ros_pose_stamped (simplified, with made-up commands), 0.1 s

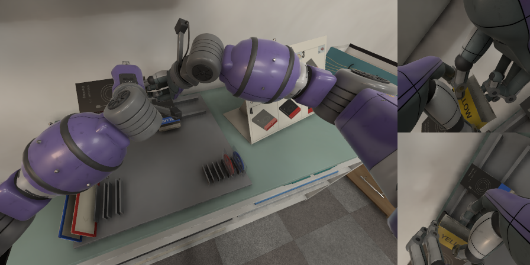R 585 0 224, 28 93 -25, 55 -37 -75, 28, tips 15 25 124, 24 69 126, 7 68 125, -10 40 66. L 589 27 220, 63 20 -76, -78 9 -62, 81, tips 15 -1 125, 23 -97 126, 7 -96 125, -10 -43 55. Base. Head -19 49. Camera 167 -25 488, 62 -21 -76, -32 -95 0
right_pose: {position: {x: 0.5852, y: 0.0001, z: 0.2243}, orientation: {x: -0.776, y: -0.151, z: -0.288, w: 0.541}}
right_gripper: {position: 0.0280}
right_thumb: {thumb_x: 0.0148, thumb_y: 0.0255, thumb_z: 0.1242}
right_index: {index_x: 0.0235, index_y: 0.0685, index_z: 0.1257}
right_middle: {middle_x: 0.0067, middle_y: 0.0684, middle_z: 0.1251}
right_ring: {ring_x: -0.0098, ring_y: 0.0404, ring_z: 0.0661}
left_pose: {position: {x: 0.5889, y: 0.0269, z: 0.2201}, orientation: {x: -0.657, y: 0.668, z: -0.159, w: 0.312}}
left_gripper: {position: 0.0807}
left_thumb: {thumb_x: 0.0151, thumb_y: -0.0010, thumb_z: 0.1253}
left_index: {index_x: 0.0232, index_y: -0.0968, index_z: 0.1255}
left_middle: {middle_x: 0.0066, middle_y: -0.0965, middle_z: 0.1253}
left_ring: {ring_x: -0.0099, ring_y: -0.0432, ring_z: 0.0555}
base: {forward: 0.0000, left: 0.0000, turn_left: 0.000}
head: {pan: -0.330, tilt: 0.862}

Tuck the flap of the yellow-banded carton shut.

right_pose: {position: {x: 0.5830, y: -0.0052, z: 0.2270}, orientation: {x: -0.776, y: -0.151, z: -0.288, w: 0.541}}
right_gripper: {position: 0.0274}
right_thumb: {thumb_x: 0.0150, thumb_y: 0.0255, thumb_z: 0.1242}
right_index: {index_x: 0.0235, index_y: 0.0682, index_z: 0.1257}
right_ring: {ring_x: -0.0098, ring_y: 0.0404, ring_z: 0.0662}
left_pose: {position: {x: 0.5889, y: 0.0273, z: 0.2203}, orientation: {x: -0.657, y: 0.668, z: -0.158, w: 0.312}}
left_gripper: {position: 0.0657}
left_thumb: {thumb_x: 0.0162, thumb_y: -0.0305, thumb_z: 0.1242}
left_index: {index_x: 0.0224, index_y: -0.0841, index_z: 0.1273}
left_middle: {middle_x: 0.0064, middle_y: -0.0797, middle_z: 0.1242}
left_ring: {ring_x: -0.0100, ring_y: -0.0432, ring_z: 0.0554}
base: {forward: 0.0000, left: -0.0001, turn_left: 0.000}
